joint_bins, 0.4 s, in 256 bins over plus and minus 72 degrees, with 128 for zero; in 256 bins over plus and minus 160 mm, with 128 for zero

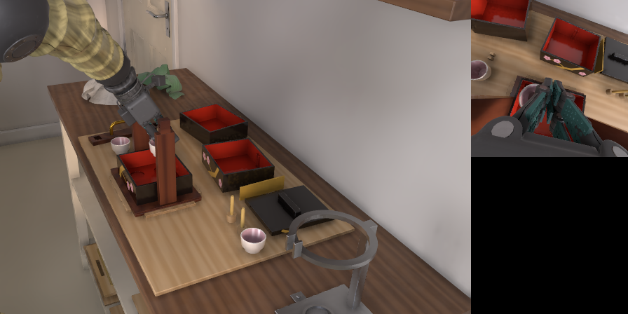R joints 140 21 58 122 -87 -54 85, 638 64 983, 50 11 -86, 22 -98 0, 3. Torso joints 475. Base. Camera 524 -967 1517, 23 84 -49, 97 -25 4

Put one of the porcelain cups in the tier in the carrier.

124 126 124 131 118 131 137 0 129 128 128 128
